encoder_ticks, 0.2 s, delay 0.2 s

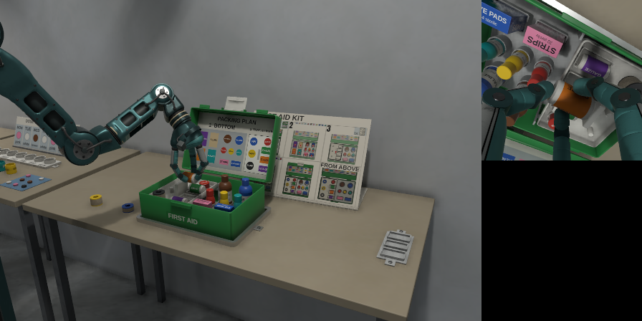R joints -37 25 94 -38 -95 -123, 495 224 955, 7 1 -100, -86 51 -5, 29, tips 0 -19 152, 20 12 154, -23 13 154. Torso joints 745. Base. Camera 680 -907 1391, -3 94 -33, 100 3 -3
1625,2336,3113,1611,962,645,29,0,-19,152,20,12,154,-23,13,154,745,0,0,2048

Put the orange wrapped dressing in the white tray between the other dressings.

1585,2310,3057,1618,1037,697,14,0,-17,152,16,9,153,-19,11,153,745,0,0,2048
